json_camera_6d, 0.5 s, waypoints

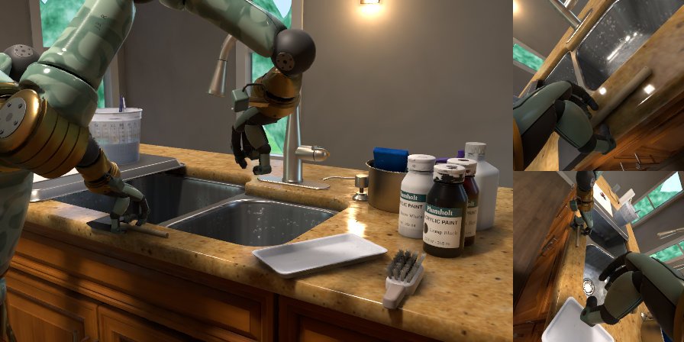R -8 3 732, 3 96 28, -49 -23 84, 18, tips 14 18 90, 14 61 91, 5 37 62. L -245 119 966, -2 98 21, -48 18 -86, 16, tips 14 -19 90, 14 -59 91, 5 -37 63. Camera 313, 0 -98 -21
{"right": {"position": [-0.008, 0.003, 0.732], "rotation": [-0.872, 0.162, -0.462, -0.488, -0.227, 0.843], "gripper": 0.018, "thumb": [0.014, 0.018, 0.090], "index": [0.014, 0.061, 0.091], "middle": [0.005, 0.037, 0.062]}, "left": {"position": [-0.245, 0.119, 0.966], "rotation": [0.879, 0.117, -0.462, -0.476, 0.180, -0.861], "gripper": 0.016, "thumb": [0.014, -0.019, 0.090], "index": [0.014, -0.059, 0.091], "middle": [0.005, -0.037, 0.063]}}

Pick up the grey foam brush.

{"right": {"position": [-0.008, 0.003, 0.733], "rotation": [-0.872, 0.162, -0.462, -0.488, -0.227, 0.843], "gripper": 0.018, "thumb": [0.014, 0.018, 0.091], "index": [0.014, 0.061, 0.091], "middle": [0.005, 0.037, 0.062]}, "left": {"position": [-0.245, 0.117, 0.966], "rotation": [0.879, 0.118, -0.462, -0.476, 0.176, -0.862], "gripper": 0.008, "thumb": [0.015, -0.024, 0.090], "index": [0.014, -0.053, 0.091], "middle": [0.005, -0.037, 0.063]}}
